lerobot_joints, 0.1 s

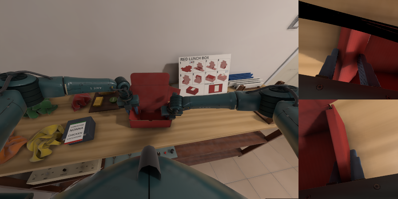R joints 81 33 -109 101 -126 63 -100, 497 -121 823, 37 1 -93, 2 -100 0, 9. L joints 87 29 -107 88 -88 64 -120, 490 97 862, 1 -14 -99, 3 -99 14, 37. Torso joints 405. Base. Head 0 44. Camera 108 0 1337, 72 0 -69, 0 -100 0
{"right_j1.pos": 80.6, "right_j2.pos": 32.7, "right_j3.pos": -108.7, "right_j4.pos": 100.7, "right_j5.pos": -125.9, "right_j6.pos": 62.8, "right_j7.pos": -99.6, "right_grip.pos": 8, "left_j1.pos": 87.5, "left_j2.pos": 28.9, "left_j3.pos": -107.1, "left_j4.pos": 88.1, "left_j5.pos": -87.6, "left_j6.pos": 64.4, "left_j7.pos": -119.9, "left_grip.pos": 34, "t1.pos": 405.3, "forward.pos": 0.0, "left.pos": 0.0, "turn_left.pos": 0.0, "pan.pos": -0.1, "tilt.pos": 43.9}

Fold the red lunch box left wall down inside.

{"right_j1.pos": 79.4, "right_j2.pos": 32.4, "right_j3.pos": -109.1, "right_j4.pos": 99.1, "right_j5.pos": -126.4, "right_j6.pos": 61.2, "right_j7.pos": -99.7, "right_grip.pos": 4, "left_j1.pos": 88.0, "left_j2.pos": 24.5, "left_j3.pos": -110.3, "left_j4.pos": 85.9, "left_j5.pos": -90.9, "left_j6.pos": 67.8, "left_j7.pos": -116.3, "left_grip.pos": 25, "t1.pos": 404.2, "forward.pos": 0.0, "left.pos": -0.2, "turn_left.pos": 0.0, "pan.pos": 0.0, "tilt.pos": 43.9}
